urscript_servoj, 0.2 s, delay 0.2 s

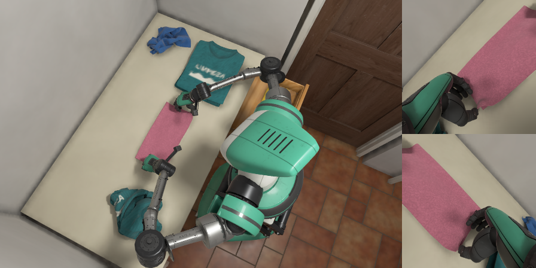R joints 54 65 -56 123 51 -68 42, 472 -195 838, -10 -1 -99, 97 24 -10, 48, tips 15 16 125, 21 78 125, 4 79 125, -13 79 121, -27 81 109. L joints 117 50 -126 126 52 -57 82, 457 125 839, -9 2 -100, -99 14 9, 32, tips 15 -23 124, 21 -70 125, 4 -71 125, -12 -71 121, -28 -73 109. Torso joints 214. Base. Camera 135 352 2187, 15 -32 -93, -89 -45 2
servoj([0.9398, 1.1282, -0.9779, 2.1454, 0.8877, -1.1897, 0.7345]) # right
rq_move(127) # right
set_thumb([0.015, 0.016, 0.125]) # right
set_index([0.021, 0.078, 0.125]) # right
set_middle([0.004, 0.079, 0.125]) # right
set_ring([-0.013, 0.079, 0.121]) # right
set_little([-0.027, 0.081, 0.109]) # right
servoj([2.0502, 0.8655, -2.1913, 2.1957, 0.9144, -0.9955, 1.4292]) # left
rq_move(169) # left
set_thumb([0.015, -0.023, 0.124]) # left
set_index([0.021, -0.070, 0.125]) # left
set_middle([0.004, -0.071, 0.125]) # left
set_ring([-0.012, -0.071, 0.121]) # left
set_little([-0.028, -0.073, 0.109]) # left
set_torso([0.214])
set_base([0.000, 0.000, 0.0000])

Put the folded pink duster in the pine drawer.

servoj([1.0182, 1.2095, -0.9426, 2.1261, 1.1343, -1.0717, 0.4101]) # right
rq_move(121) # right
set_thumb([0.015, 0.014, 0.124]) # right
set_index([0.021, 0.079, 0.125]) # right
set_middle([0.004, 0.080, 0.125]) # right
set_little([-0.027, 0.082, 0.109]) # right
servoj([2.1061, 1.0363, -2.1265, 2.2589, 0.9802, -0.9948, 1.2100]) # left
set_middle([0.004, -0.070, 0.125]) # left
set_ring([-0.013, -0.071, 0.122]) # left
set_torso([0.216])
set_base([0.000, 0.000, 0.0005])
